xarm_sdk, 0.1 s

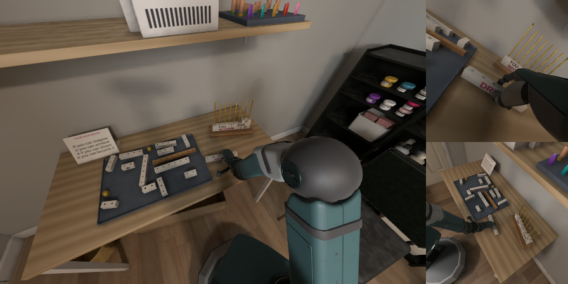R 399 430 769, 9 28 -96, 73 63 25, 0, tips 20 60 114, 23 94 126, 5 30 78. Base. Head 35 49. Camera 4 219 1437, 54 38 -75, 58 -81 0
arm.set_servo_cartesian([399.0, 430.3, 768.7, 165.1, -8.3, 133.1])
arm.set_gripper_position(0)
arm.move_thumb(19.7, 60.4, 113.9)
arm.move_index(22.8, 94.1, 126.1)
arm.move_middle(5.3, 29.9, 78.4)
base.move(0.0, 0.0, 0.0)
head.move(35.5, 48.6)

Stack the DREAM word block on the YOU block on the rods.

arm.set_servo_cartesian([399.1, 430.2, 769.0, 165.1, -8.3, 133.2])
arm.move_thumb(20.8, 69.9, 107.5)
arm.move_index(21.8, 85.3, 127.2)
arm.move_middle(5.4, 29.3, 77.2)
